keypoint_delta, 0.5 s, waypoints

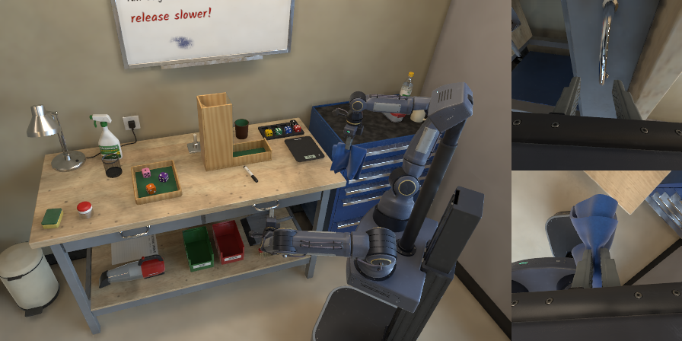R 444 992 1403, 1 100 0, 47 0 88, 10. L 115 1384 1338, 8 15 99, 1 -99 15, 42. Base. Camera 1435, 2 63 77, 100 -3 0

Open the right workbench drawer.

R500500501502500504498500496 L485500554503501500503501500 B500500500
